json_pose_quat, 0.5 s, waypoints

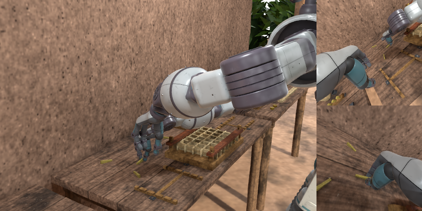R 707 157 21, 4 0 -100, 98 -19 4, 0, tips 21 45 153, 26 67 155, 8 54 85. L 484 418 225, 0 0 -100, -98 22 0, 48, tips 22 -23 153, 30 -92 155, 6 -92 155. Base. Camera -194 1380 754, 53 -80 -30, -83 -55 0
{"right": {"position": [0.707, 0.157, 0.021], "rotation": [0.010, 0.772, 0.635, 0.016], "gripper": 0.000, "thumb": [0.021, 0.045, 0.153], "index": [0.026, 0.067, 0.155], "middle": [0.008, 0.054, 0.085]}, "left": {"position": [0.484, 0.418, 0.225], "rotation": [0.001, -0.624, 0.781, 0.001], "gripper": 0.048, "thumb": [0.022, -0.023, 0.153], "index": [0.030, -0.092, 0.155], "middle": [0.006, -0.092, 0.155]}, "base": [0.000, 0.000, 0.000]}

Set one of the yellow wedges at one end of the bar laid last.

{"right": {"position": [0.704, 0.143, 0.081], "rotation": [0.011, 0.774, 0.633, 0.009], "thumb": [0.023, 0.057, 0.149], "index": [0.027, 0.055, 0.150], "middle": [0.009, 0.054, 0.080]}, "left": {"position": [0.484, 0.417, 0.225], "thumb": [0.022, -0.024, 0.153]}}
